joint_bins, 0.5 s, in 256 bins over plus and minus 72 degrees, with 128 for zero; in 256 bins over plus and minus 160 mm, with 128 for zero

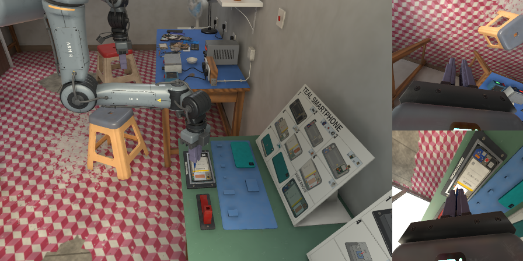R joints -7 -7 44 100 51 -90 2, 213 -503 86, 0 0 -100, 99 -13 0, 7. L joints 74 18 -102 85 -72 -13 118, 455 70 191, -1 0 -100, 62 79 -1, 15. Torso joints 644. Base. Camera -405 -906 721, 68 44 -58, 56 -83 3

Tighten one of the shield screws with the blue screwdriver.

133 132 126 123 159 128 199 0 128 128 128 128 128 128 128 40 128 128 128 128
